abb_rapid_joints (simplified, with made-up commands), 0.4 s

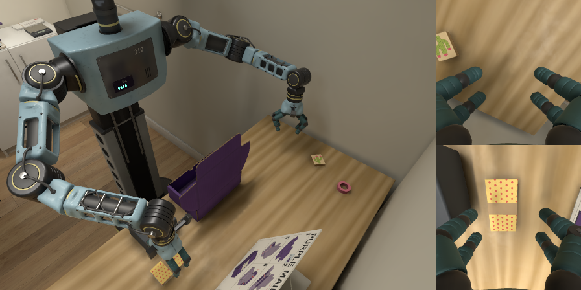R joints 59 39 -68 76 68 -86 32, 537 -242 88, -2 1 -100, 100 1 -2, 77, tips 18 -47 131, 19 47 131, -19 47 131, -19 -46 131. L joints 30 60 -29 82 73 -85 36, 496 422 115, 9 -17 -98, -86 -50 1, 60, tips 19 38 120, 19 -38 120, -19 -38 120, -19 38 120. Torso joints 767. Base. Camera 864 -390 865, -49 52 -70, 73 68 0
T_ROB_R: MoveAbsJ [58.8,39.2,-67.8,76.1,67.9,-86.0,32.4], v10, fine, tool0;
T_ROB_R: g_MoveTo 77.2;
T_ROB_R: Set_thumb [18.4,-46.6,130.9];
T_ROB_R: Set_index [18.6,46.8,130.8];
T_ROB_R: Set_middle [-18.6,46.9,130.9];
T_ROB_R: Set_ring [-18.6,-46.4,130.8];
T_ROB_L: MoveAbsJ [30.4,59.9,-28.6,81.7,72.7,-85.1,36.5], v10, fine, tool0;
T_ROB_L: g_MoveTo 59.7;
T_ROB_L: Set_thumb [18.6,37.8,120.1];
T_ROB_L: Set_index [18.6,-38.1,120.1];
T_ROB_L: Set_middle [-18.6,-38.1,120.1];
T_ROB_L: Set_ring [-18.6,37.9,119.9];
Set_torso [766.6];
Set_base [0.0,0.0,0.0];

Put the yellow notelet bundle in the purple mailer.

T_ROB_R: MoveAbsJ [58.9,37.8,-68.3,74.3,66.3,-85.0,32.6], v20, fine, tool0;
T_ROB_R: g_MoveTo 76.7;
T_ROB_R: Set_index [18.6,46.8,130.9];
T_ROB_R: Set_middle [-18.6,46.8,131.0];
T_ROB_R: Set_ring [-18.6,-46.3,130.9];
T_ROB_L: MoveAbsJ [30.4,59.8,-28.6,81.6,72.6,-85.0,36.4], v10, fine, tool0;
T_ROB_L: g_MoveTo 59.2;
T_ROB_L: Set_thumb [18.6,37.3,119.7];
T_ROB_L: Set_index [18.6,-38.1,120.2];
T_ROB_L: Set_middle [-18.6,-38.0,120.2];
T_ROB_L: Set_ring [-18.6,37.9,120.0];
Set_base [0.0,0.1,0.0];
